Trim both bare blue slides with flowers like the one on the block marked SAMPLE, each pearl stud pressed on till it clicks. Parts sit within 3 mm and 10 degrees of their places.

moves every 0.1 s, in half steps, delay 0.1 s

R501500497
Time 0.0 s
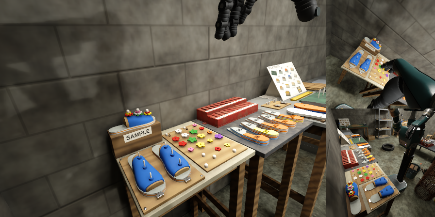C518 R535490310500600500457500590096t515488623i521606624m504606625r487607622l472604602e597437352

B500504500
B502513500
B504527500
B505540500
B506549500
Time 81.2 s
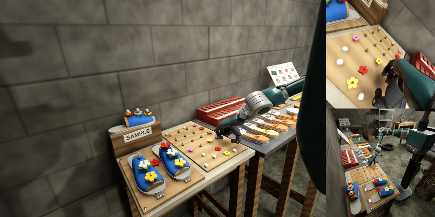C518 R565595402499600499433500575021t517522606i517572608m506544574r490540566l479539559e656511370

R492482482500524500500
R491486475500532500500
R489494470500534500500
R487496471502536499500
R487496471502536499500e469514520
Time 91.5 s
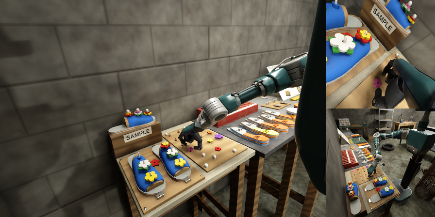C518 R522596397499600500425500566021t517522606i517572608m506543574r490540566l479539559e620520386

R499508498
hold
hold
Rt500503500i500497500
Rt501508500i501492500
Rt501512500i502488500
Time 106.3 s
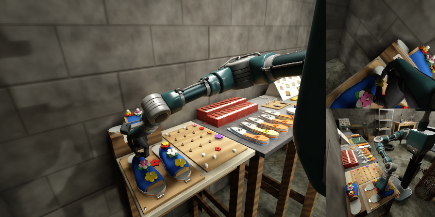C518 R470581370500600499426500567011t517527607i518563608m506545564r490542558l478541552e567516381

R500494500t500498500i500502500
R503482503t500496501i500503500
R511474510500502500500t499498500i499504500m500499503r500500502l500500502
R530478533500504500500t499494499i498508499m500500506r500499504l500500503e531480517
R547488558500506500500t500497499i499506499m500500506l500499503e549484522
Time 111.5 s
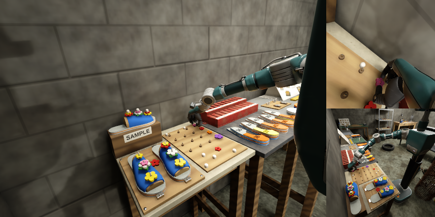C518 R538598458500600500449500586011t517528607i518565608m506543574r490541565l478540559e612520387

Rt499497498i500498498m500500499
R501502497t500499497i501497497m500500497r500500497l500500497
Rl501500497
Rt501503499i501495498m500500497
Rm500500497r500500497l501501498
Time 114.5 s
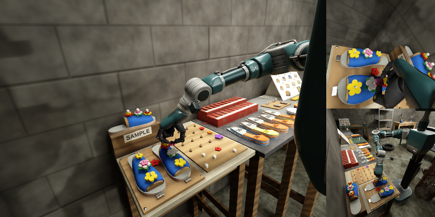C518 R501575374500600500401500511010t518528606i518564608m506544565r490541558l478541553e605509389

hold
hold
hold
R498502496t498501498i501494498m500501499r500501499
R497506499
R497510499
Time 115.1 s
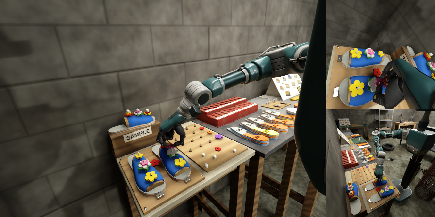C518 R501577374500600500401500511010t517528606i518563608m506544565r490542558l478541553e604511389

R497510499
R498512496
R499512498t500502499i501495498
R501512497502498499500t499500500i501496499m500500501r500500501
R499512498m500500502r500499502l501500501
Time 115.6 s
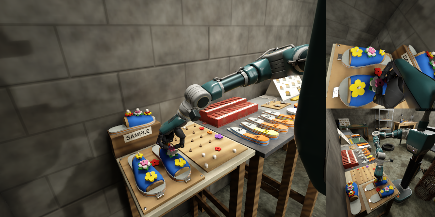C518 R500580374500600500401500511011t517528606i518563608m506545564r490542557l478541553e604512389

R498510496i500496498m500499503
Rt500501499i500497498l500499502
hold
R501500497
hold
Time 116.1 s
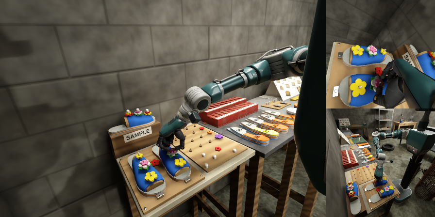C518 R500582374500600500401500510011t517527607i518563608m506544567r490541560l478540554e603513389

hold
hold
R501500497
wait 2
Ri500498499
R501498497t500501500i500499500
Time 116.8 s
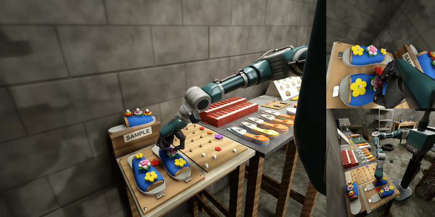C518 R500582374500600500401500510011t517527606i518563608m506544567r490541560l478540555e604514389

Rt500499500i500501500
R502494499t500498500i500502500
R507484501500502500500t500496500i500502500
R518474505t500499500i500499500e521480502
R544478516500504500500t499496500i499505499m500500501r500500501l500500501e546478500
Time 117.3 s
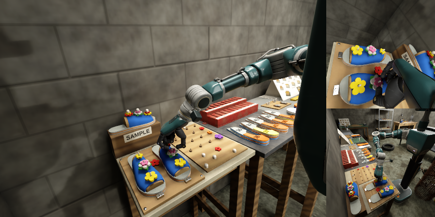C518 R502580375500600500401500511014t517525606i518566608m506544567r490541560l478540555e605513389

R574490529500506500500t500496500i499507499m500500504r500499503l500500502e578482494
R598502538500510500500t500497500m500500505r500498503l500500503e596488486
R605508541500510500500m500500505r500498503l501500502
R605514539500510500500r500500502l501500502
R605520539499510498500m500500502r500501503
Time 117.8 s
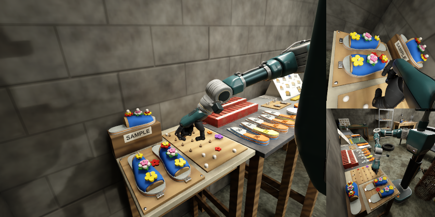C518 R523579384499600500402499518021t516521606i517572607m506543573r490539563l478540557e624509386

R605528539499510498500r500500502
R600534539500510500500r500500502l500499501
R590542535500508500500
R573550527499508498500e543504472
R544550516e520506487
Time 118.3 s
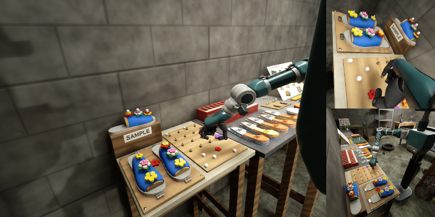C518 R546586393499600500403499525021t517521606i517572607m506543574r490540566l478539559e647510376

R519544505e503512497
R504526498500502500500e498508501
R499508498e502502499
hold
hold
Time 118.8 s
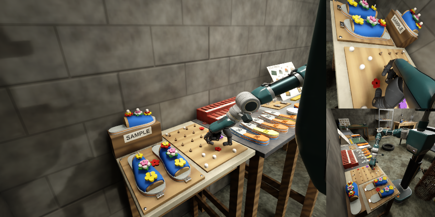C518 R552595395499600499404500528021t517521606i517572607m506543574r490540566l478539559e649511375

hold
hold
hold
R497498497
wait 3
R497508497
R497518497
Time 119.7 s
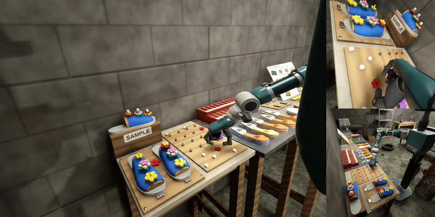C518 R552595395500600499404500528021t517521606i517572607m506543574r490540566l478539559e649511375

R497524497
R499520498
R499514498
R501508497
hold
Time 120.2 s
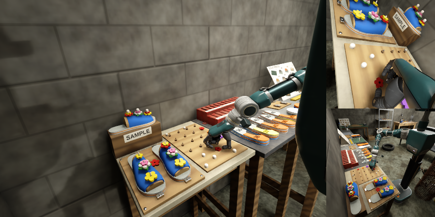C518 R552600396500600499404500528021t517521606i517572607m506543574r490540566l478539559e647514376

hold
R498500496t500503500i500498500
Rt501508500i501492500
Rt501512500i501488500
Ri502488500
Rt500506500i500495500
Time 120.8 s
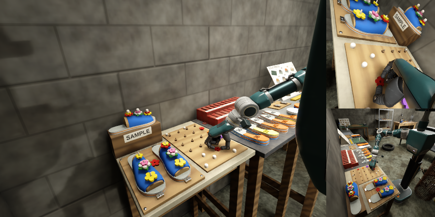C518 R552600396500600499404500528010t517529607i517565608m506543574r490540566l478539559e647514376

Rt500496499i501498498
Rt500498498i501496497m500500497r500500497l501501498
hold
Rt500503499i500496499m500500497r500500497l501501497
Rt500504499m500500497r500500497
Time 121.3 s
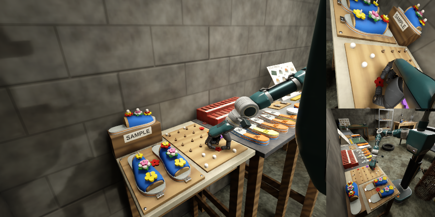C518 R552600396500600499404500528011t517526606i518563607m506543571r490540564l479540557e647514376

Rm500500497r500500497l500500498
Rm500500497r500500497l500500498
Ri501495498m500500497r500500497l500500498
R498496496
R498480496502496499500m500500497r500501498l500501498
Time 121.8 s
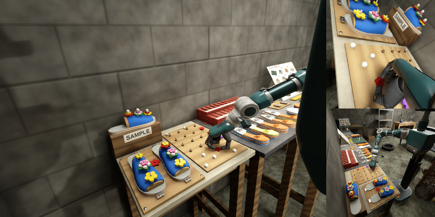C518 R552600396500600499404500528010t518528607i518563608m507544567r490540560l479540554e647514376

R493460494502492499500
R480444485500484500500
R461438471500474500500m500501499r499502499
R442442458500466500500
R430450450500464500500e452476530
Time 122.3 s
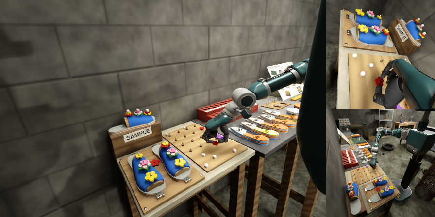C518 R547589392500600500401500515010t518528607i518563608m507544564r490541558l478541552e646509377

R423460444500462500500
R420468442500462500500
R419474440500462500500
R419480440500462500500
R419484440500464500500e416502524
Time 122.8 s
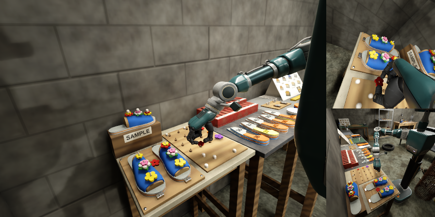C518 R527580378500600500402500481010t518528607i518563608m506544564r490542557l478541552e630506385

R419488440500464500500e410502520
R422492443501466502500e412504515
R429500448501468502500
R452512466500478500500
R476522480500488500500
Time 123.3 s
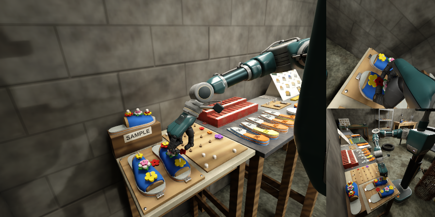C518 R508578364500600500412500453010t518528607i518563608m506544564r490542557l478541552e608507389

R492518492
hold
hold
hold
R499502498500494500500
R500506500500482500500
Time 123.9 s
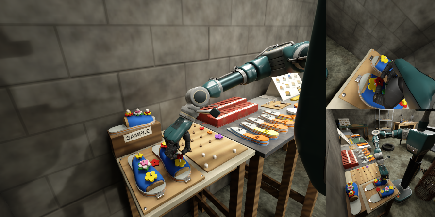C518 R506581363500600500413500450010t518528607i518563608m506544564r490542557l478541552e604510389

R500510500500478500500
R499512498500486500500
R498512496
R498512496
R499512498
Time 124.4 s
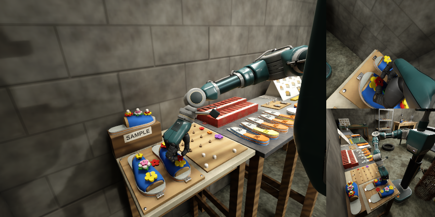C518 R506584364499600500420499441010t518528607i518563608m506544564r490542557l478541552e603513389

R501512497
R501510497
hold
R499502498
Rt498501499i501494497
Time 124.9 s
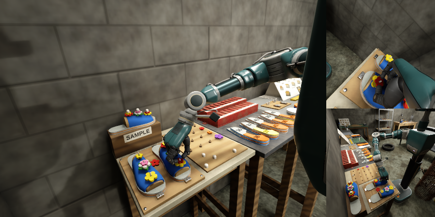C518 R506586364499600500420499441010t518528607i518563608m506544564r490542557l478541552e602515389

hold
Rt499501499i501496498
Rt500501500i500499500
R498498496t501500500i500501500
R498496496t501498500i500502500
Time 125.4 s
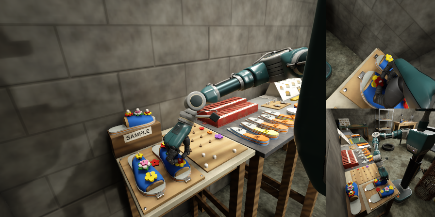C518 R506586364499600500420499441011t517528607i518563608m506544564r490542557l478541552e602515389

R499490498t500497500i500503500
R501478502t499496500i499506500m500499503r500500502l500500502
R508470514500504500500i499504500m500499506l500500503e514480502
R521472543500510500500t499496499i499506499m500499507r501497504e531480501
R536480572500516500500i500503499m500500506r500497504l500500503
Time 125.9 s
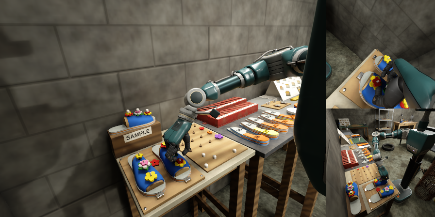C518 R507583365499600500419499441017t517524607i517569608m506543567r490542559l478541554e604513389

R545488592500518500500m500500504r500498504l501498503
R548496599500520500500m500500503l501498503
R548500599499520498500r500500502l501499503
R550502598501520497500e541498493
R548502599502520499500r500501501l500500501e534496494
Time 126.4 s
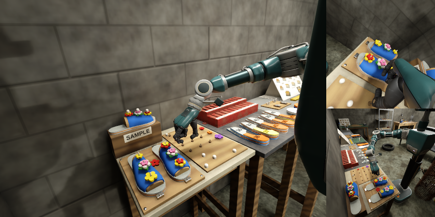C518 R518580387499600499411499455021t517521606i517572607m506543574r490539564l479539558e617512388

R549506601502520499500r500501501
R549508601500520500500r500501501
R548510599500520500500
R550512598502520499500
R550514598502520499500e496510500
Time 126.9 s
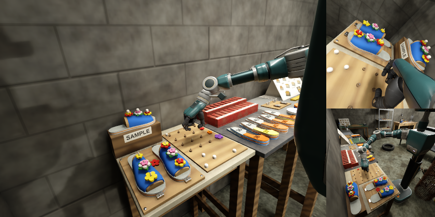C518 R530581414499600499404499471021t517521606i517572607m506543574r490540566l479539559e623514386

R547516597502520499500e486510502
R546520594502520499500e476516504
R542526584502518499500e472522501
R535528570502516499500
R520534541502510499500
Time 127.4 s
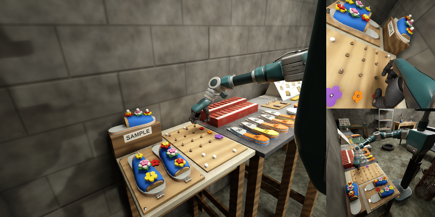C518 R542586439499600500401499488021t517521606i517572607m506543574r490540566l479539559e620517386

R508530518502506499500
R503520503
hold
R498498496500500500500
R498498496
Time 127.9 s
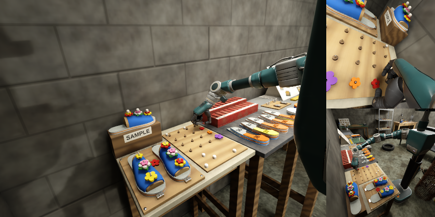C518 R545593445499600500400499493021t517521606i517572607m506543574r490540566l479539559e616521386

R498498496
R500502496
R498510496
R498518496
R498522496
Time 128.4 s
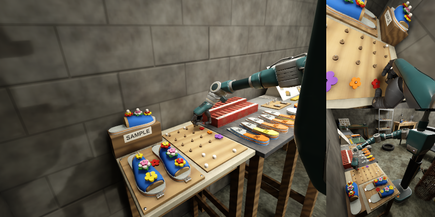C518 R545594445499600500400499493021t517521606i517572607m506543574r490540566l479539559e615522386

R498518496
R498512496
R498506496
hold
R500500496
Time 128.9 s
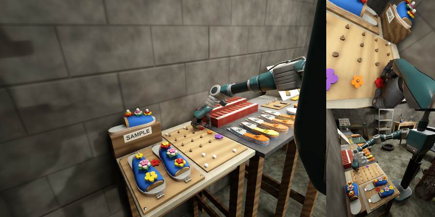C518 R545598445499600500400499493021t517521606i517572607m506543574r490540566l479539559e614524386

Rt500501500i500499500
Rt501506500i501494500
Rt501512500i501488500
Ri501488500
Rt500508500i500495500
Rt499497499i500499498
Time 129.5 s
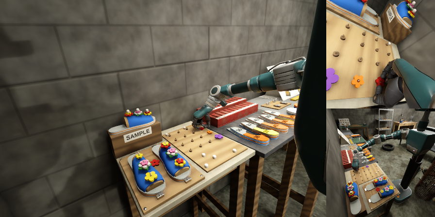C518 R545598445499600500400499493010t517528607i517564609m507543574r490540566l479539559e614524386

Rt500499498i501497497m500500498r500500498l500500498
Ri501496497m500500497r500500497l501500497
Rt501502499i501496499m500500497
Rt500503499m500500497r500500497l501501497
Rt500503499m500500497r500500497
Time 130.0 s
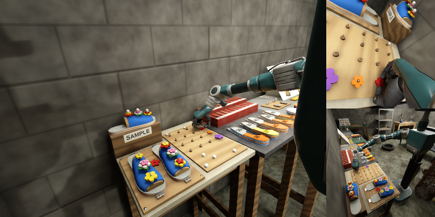C518 R545598445499600500400499493011t517527606i518563607m507543571r490540563l479539557e614524386

Rm500500497l500500498
Rm500500497r500500497l500500498
R498494496
R498476496m500500497r500501498l500501498
R493458490500498500500
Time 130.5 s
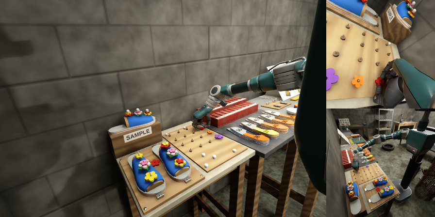C518 R545598445499600500400499493010t517528607i518563608m507543567r490540559l479540554e614524386

R481444471500494500500e518464505
R467444449500492500500m500501499r500501499
R453448429500490500500
R446458417500488500500
R442464412500488500500
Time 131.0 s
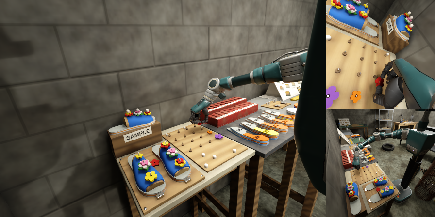C518 R539586436500600500401500488011t517528607i518563608m507544564r490541558l478541552e620516387

R440470413500488500500e497480503
R440476408500488500500e491482504
R437476407500488500500e481484506
R439480407498488501500e476486506
R438482409498488501500e468488507
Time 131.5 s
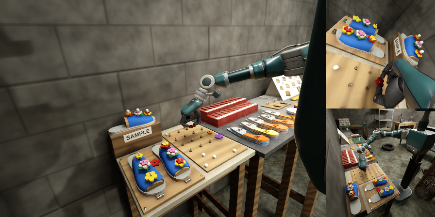C518 R525579414500600500403500478011t517528607i518563608m507544564r490541558l478541552e619511387

R440484408500488500500e464490507
R440484408500488500500e459490507
R439486407500488500500e457486506
R437488407498488501500e450490505
R437488407498488501500e443488504
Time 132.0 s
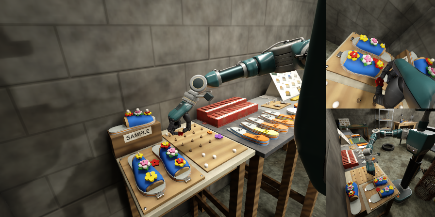C518 R509575391500600500405500467011t517528607i518563608m507544564r490541558l478541552e610507389

R439490407500488500500
R439492407500488500500
R437492407501488502500
R439494407501488502500
R441496410500490500500e423492488
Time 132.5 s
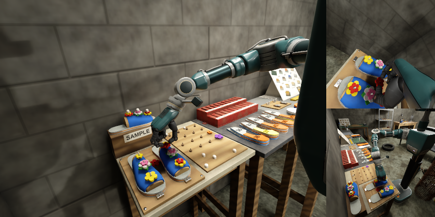C518 R494573368500600500409500458011t517528607i518563608m507544564r490541558l478541552e594504389

R446500417500490500500e428494486
R455504432500492500500e439500485
R474516455500494500500e460508489
R488522477e480514494
R496514491
